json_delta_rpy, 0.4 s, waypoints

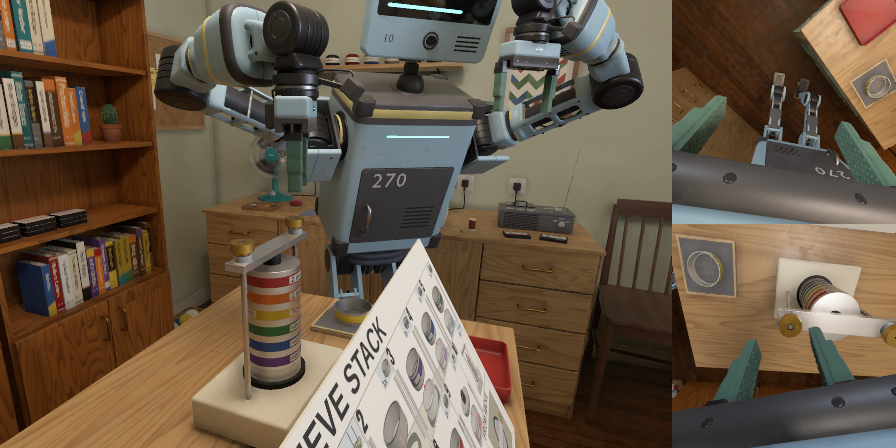R 459 -368 330, 0 1 -100, 94 -34 0, 49. L 340 136 456, 0 0 -100, 0 -100 0, 110. Base. Camera 1064 -498 421, -92 29 -25, 30 95 2

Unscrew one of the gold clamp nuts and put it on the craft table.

{"right": {"position": {"x": 4.8, "y": -6.9, "z": -58.5}, "rotation": {"roll": -0.4, "pitch": 0.0, "yaw": -3.4}}, "left": {"position": {"x": -0.2, "y": 0.3, "z": 0.1}}, "base": {"forward": 0.0, "left": 0.1, "turn_left": 0.0}}
